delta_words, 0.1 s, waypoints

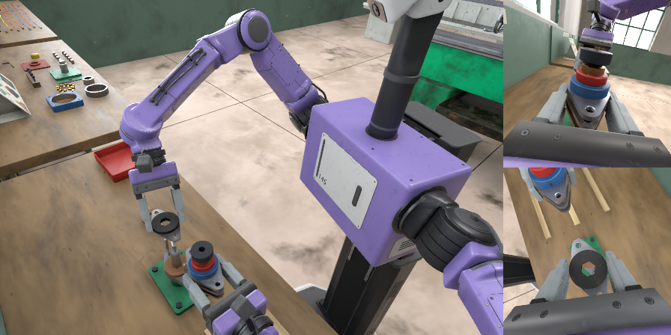R -164 523 470, 24 82 -51, -91 1 -42, 58. L -64 521 345, -64 0 77, 77 0 64, 58. Base. Camera 718, 3 62 79, 100 -4 0

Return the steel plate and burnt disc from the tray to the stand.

R right 16 down 1 near 25 tipaway 0 close 10 L up 3 away 1 tipaway 0 close 10 B500500500
